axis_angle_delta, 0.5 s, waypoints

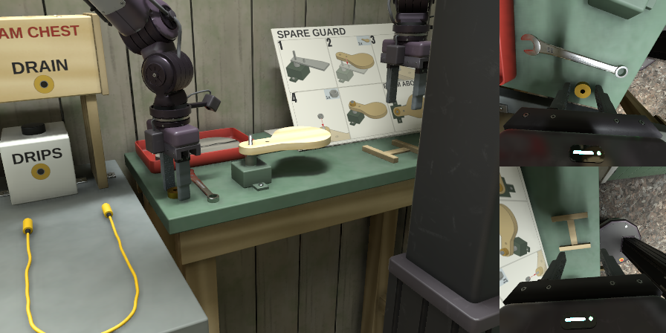R 341 -282 128, 0 0 -100, -100 -3 0, 64. L 358 208 14, 0 1 -100, -97 -23 0, 46. Base. Camera -378 377 330, 86 -37 -35, -40 -92 -2

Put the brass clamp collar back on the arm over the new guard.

right position: 0.0 0.0 0.0
left position: 0.0 0.1 0.0; rotation: -0.92 0.39 0.03 0.1; gripper: 0.0
base: 0.0 0.0 0.0
